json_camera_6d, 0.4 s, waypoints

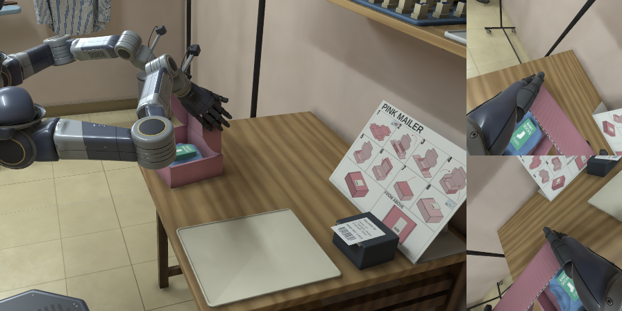R -93 -168 1492, -1 -1 100, 77 63 1, 29, tips 57 104 74, 27 142 98, 4 153 102, -18 145 97, -39 122 87. L -141 -204 1558, 77 64 -7, -5 -4 -100, 30, tips 55 -104 74, 27 -144 97, 4 -153 102, -17 -144 98, -40 -124 84. Base. Camera 1596, 5 -87 -49
{"right": {"position": [-0.093, -0.168, 1.492], "rotation": [0.634, -0.773, -0.001, 0.773, 0.634, 0.010], "gripper": 0.029, "thumb": [0.057, 0.104, 0.074], "index": [0.027, 0.142, 0.098], "middle": [0.004, 0.153, 0.102], "ring": [-0.018, 0.145, 0.097], "little": [-0.039, 0.122, 0.087]}, "left": {"position": [-0.141, -0.204, 1.558], "rotation": [0.640, -0.769, 0.000, -0.052, -0.044, -0.998], "gripper": 0.030, "thumb": [0.055, -0.104, 0.074], "index": [0.027, -0.144, 0.097], "middle": [0.004, -0.153, 0.102], "ring": [-0.017, -0.144, 0.098], "little": [-0.040, -0.124, 0.084]}, "base": [0.000, 0.000, 0.000]}

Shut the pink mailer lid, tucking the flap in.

{"right": {"position": [-0.133, -0.151, 1.478], "rotation": [0.630, -0.776, -0.002, 0.776, 0.630, 0.005], "gripper": 0.029, "thumb": [0.058, 0.104, 0.074], "index": [0.027, 0.145, 0.093], "middle": [0.004, 0.153, 0.102], "ring": [-0.018, 0.145, 0.097], "little": [-0.040, 0.123, 0.085]}, "left": {"position": [-0.171, -0.187, 1.544], "rotation": [0.642, -0.767, -0.002, -0.049, -0.038, -0.998], "gripper": 0.029, "thumb": [0.055, -0.104, 0.074], "index": [0.026, -0.141, 0.100], "middle": [0.004, -0.153, 0.102], "ring": [-0.018, -0.145, 0.097], "little": [-0.040, -0.124, 0.083]}, "base": [0.000, 0.000, 0.000]}
